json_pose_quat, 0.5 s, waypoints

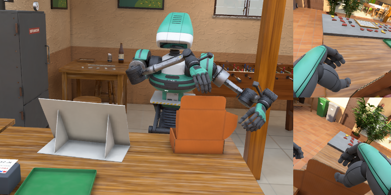R 544 223 1110, 21 34 -92, 92 26 30, 26, tips 15 27 124, 21 67 125, 4 67 125, -12 68 121, -28 70 109. L 555 404 968, 21 -73 -64, -97 -26 -3, 40, tips 15 -19 124, 21 -74 125, 4 -74 125, -13 -75 122, -28 -77 109. Base. Camera 2055 233 1461, -95 -19 -26, -21 98 4
{"right": {"position": [0.544, 0.223, 1.110], "rotation": [0.016, -0.575, -0.793, -0.202], "gripper": 0.026, "thumb": [0.015, 0.027, 0.124], "index": [0.021, 0.067, 0.125], "middle": [0.004, 0.067, 0.125], "ring": [-0.012, 0.068, 0.121], "little": [-0.028, 0.070, 0.109]}, "left": {"position": [0.555, 0.404, 0.968], "rotation": [0.248, 0.715, -0.557, 0.341], "gripper": 0.040, "thumb": [0.015, -0.019, 0.124], "index": [0.021, -0.074, 0.125], "middle": [0.004, -0.074, 0.125], "ring": [-0.013, -0.075, 0.122], "little": [-0.028, -0.077, 0.109]}, "base": [0.000, 0.000, 0.000]}

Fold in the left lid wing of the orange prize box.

{"right": {"position": [0.546, 0.223, 1.096], "rotation": [0.020, -0.574, -0.793, -0.203], "gripper": 0.020, "thumb": [0.015, 0.033, 0.123], "index": [0.020, 0.064, 0.125], "middle": [0.004, 0.066, 0.125], "ring": [-0.012, 0.064, 0.121], "little": [-0.028, 0.066, 0.109]}, "left": {"position": [0.557, 0.395, 0.968], "rotation": [0.255, 0.716, -0.556, 0.337], "middle": [0.004, -0.075, 0.125]}}
